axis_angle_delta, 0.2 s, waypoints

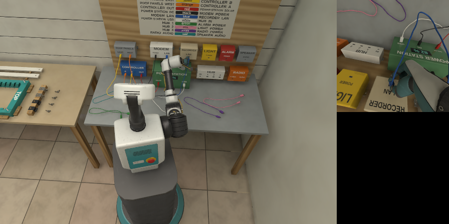R 651 -423 1098, 74 -67 -6, 5 15 -99, 0, tips 6 35 123, 20 52 125, 7 45 63, -10 43 56, -22 42 51. Base. Camera -564 -7 2168, 59 -14 -80, -21 -98 1

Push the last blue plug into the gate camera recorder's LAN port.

position: 0.3 -0.1 -0.1; rotation: -0.24 -0.73 0.65 0.2; thumb: 1.6 1.9 -0.6; index: -0.1 -1.4 -0.7; middle: 0.0 0.0 0.1; ring: 0.0 0.0 0.0; little: 0.0 0.0 0.0
base: 0.0 0.0 0.0
